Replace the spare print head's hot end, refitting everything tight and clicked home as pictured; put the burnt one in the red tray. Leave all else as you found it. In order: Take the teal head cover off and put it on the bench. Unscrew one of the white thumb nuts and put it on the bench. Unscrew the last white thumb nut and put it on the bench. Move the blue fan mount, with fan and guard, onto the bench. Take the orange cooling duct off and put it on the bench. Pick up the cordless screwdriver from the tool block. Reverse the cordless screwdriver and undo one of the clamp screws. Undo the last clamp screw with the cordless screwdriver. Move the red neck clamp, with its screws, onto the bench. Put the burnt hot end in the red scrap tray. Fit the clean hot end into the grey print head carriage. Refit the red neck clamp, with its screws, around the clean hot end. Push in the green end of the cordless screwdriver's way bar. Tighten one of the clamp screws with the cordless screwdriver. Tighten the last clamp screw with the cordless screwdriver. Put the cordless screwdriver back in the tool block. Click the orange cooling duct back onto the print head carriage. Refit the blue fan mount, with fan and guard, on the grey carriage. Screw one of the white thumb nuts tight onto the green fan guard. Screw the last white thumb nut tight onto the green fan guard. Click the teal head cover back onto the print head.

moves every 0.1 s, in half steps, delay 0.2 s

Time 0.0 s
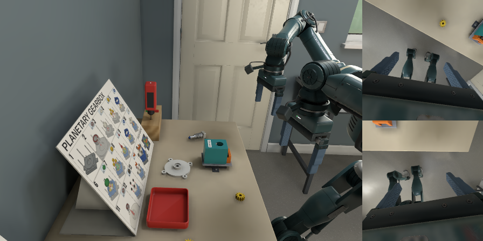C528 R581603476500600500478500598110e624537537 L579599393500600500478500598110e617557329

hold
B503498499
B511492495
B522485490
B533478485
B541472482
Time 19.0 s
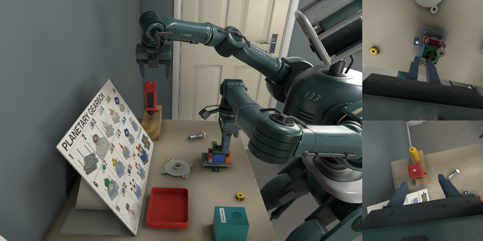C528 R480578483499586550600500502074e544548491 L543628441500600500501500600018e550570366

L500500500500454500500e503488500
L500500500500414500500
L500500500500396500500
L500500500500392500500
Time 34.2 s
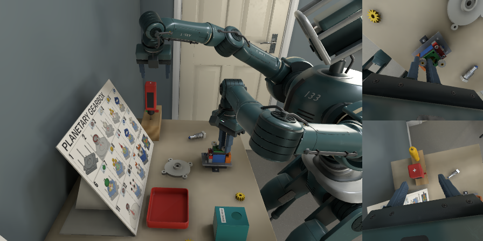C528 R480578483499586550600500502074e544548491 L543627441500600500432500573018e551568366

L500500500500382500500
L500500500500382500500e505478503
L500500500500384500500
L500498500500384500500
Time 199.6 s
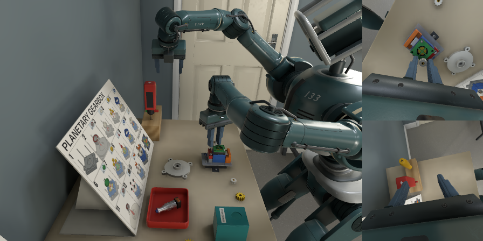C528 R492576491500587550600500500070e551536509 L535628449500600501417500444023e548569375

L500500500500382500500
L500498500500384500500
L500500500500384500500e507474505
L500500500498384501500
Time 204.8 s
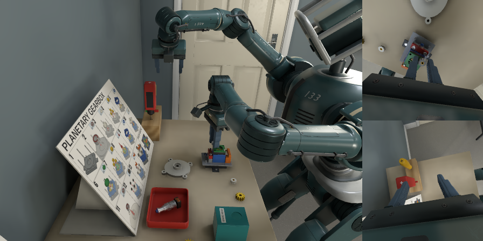C528 R492576491500587550600500500070e551535509 L535627449501600500461500592023e547575375

L500500500498384501500e503482500
L500500500501382502500
L500500500501384502500
L499500498500384500500
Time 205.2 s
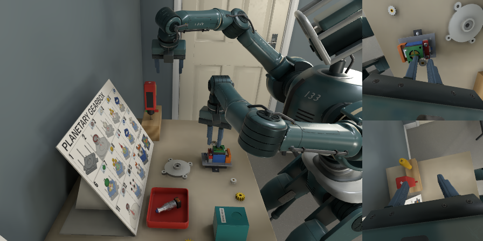C528 R492576491500587550600500500070e551535509 L535627449500600500404500529023e547572375

L500500500500384500500
L500500500500382500500
L500500500500384500500e505476503
L500500500498384501500
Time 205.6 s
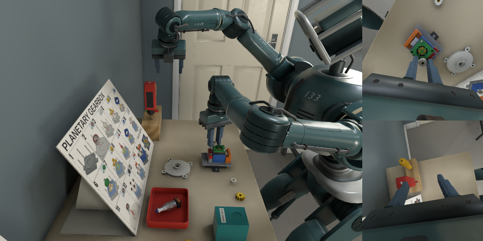C528 R492576491500587550600500500070e551535509 L535628449500600501418501443023e548570375

L500498500498384501500
L500498500500384500500
L500500500500384500500
L500500500500382500500
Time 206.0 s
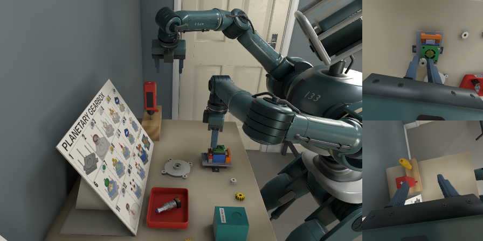C528 R492576491500587550600500500070e551536509 L535627449500600500491500400023e549565376

L500500500500382500500
L500500500500384500500
L500500500498386501500
L500500500498392501500
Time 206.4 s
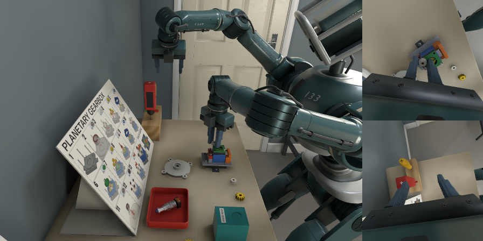C528 R492576491500587550600500500070e551536509 L535628449500600500573500431023e550561376

L500500500500432500500
L500500500500476500500
hold
hold
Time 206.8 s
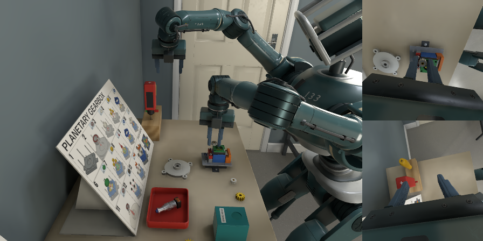C528 R492576491500587550600500500070e551536509 L535628449500600500599500487023e551557377

L500500500500550500491
L500500500502598499500e495514494
L502500499502614499500
L499500498500618500500
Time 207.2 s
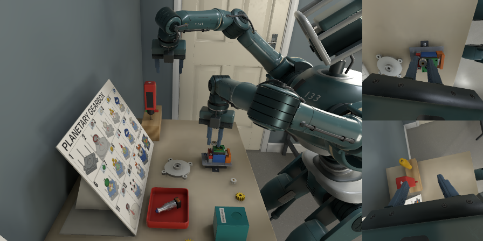C528 R492576491500587550600500500070e551536509 L535628449500600500593500462019e551558377

L499500498500616500500
L500500500500616500494
L498500501500618500500
L498500501500618500500
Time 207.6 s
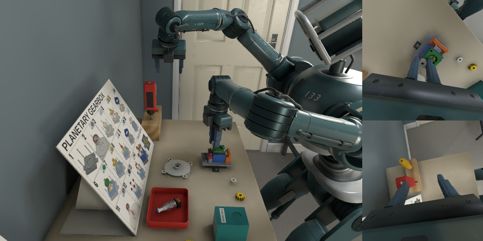C528 R492576491500587550600500500070e551535509 L535628449500600500530500405018e549562376

L498500501500616500500
L498500501500616500500
L498500501500618500500
L498500501500616500500
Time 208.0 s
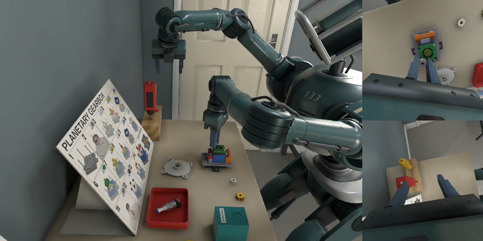C528 R492576491500587550600500500070e551535509 L535628449500600500444500417018e548567375

L500500503499616498500
L500500503500616497500
L500500503502616499500e499510498
L501500502502616499500
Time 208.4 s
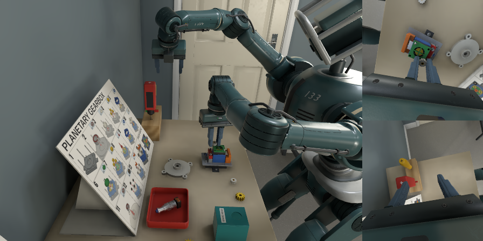C528 R492576491500587550600500500070e551535509 L535628449500600499400500491018e547571375

L501500502502618499500
L501500502502618499500
L501500502500618497500
L501500502499616498500
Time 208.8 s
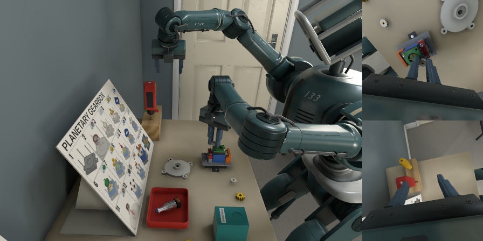C528 R492576491500587550600500500070e551535509 L535628449500600500430500572018e547573375

L501500502500616500500
L501500502499618498500
L501500502499616498500
L503500500500618497500
